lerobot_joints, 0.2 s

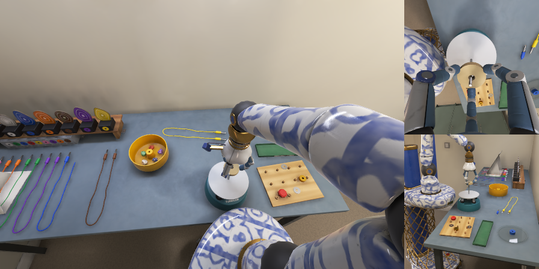R joints -54 -3 -20 131 -1 52 49, 307 167 212, -1 0 -100, 97 -25 -1, 50, tips 0 -32 146, 29 16 146, -29 17 146. Torso joints 585. Base. Head 19 52. Camera 11 175 753, 58 20 -79, 32 -95 0
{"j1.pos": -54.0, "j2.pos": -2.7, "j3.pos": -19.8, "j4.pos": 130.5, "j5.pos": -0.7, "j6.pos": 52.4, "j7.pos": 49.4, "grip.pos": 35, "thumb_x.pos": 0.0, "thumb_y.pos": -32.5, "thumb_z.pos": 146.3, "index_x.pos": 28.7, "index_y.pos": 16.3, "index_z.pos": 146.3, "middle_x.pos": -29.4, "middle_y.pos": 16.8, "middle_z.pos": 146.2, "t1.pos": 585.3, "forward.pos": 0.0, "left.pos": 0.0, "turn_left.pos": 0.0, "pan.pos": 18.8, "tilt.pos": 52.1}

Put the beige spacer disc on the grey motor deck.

{"j1.pos": -53.6, "j2.pos": 0.1, "j3.pos": -19.8, "j4.pos": 132.8, "j5.pos": 0.5, "j6.pos": 47.4, "j7.pos": 48.1, "grip.pos": 25, "thumb_x.pos": 0.0, "thumb_y.pos": -23.7, "thumb_z.pos": 143.4, "index_x.pos": 17.9, "index_y.pos": 11.2, "index_z.pos": 143.3, "middle_x.pos": -19.0, "middle_y.pos": 10.4, "middle_z.pos": 142.5, "t1.pos": 585.3, "forward.pos": 0.0, "left.pos": -0.1, "turn_left.pos": 0.0, "pan.pos": 18.8, "tilt.pos": 52.1}
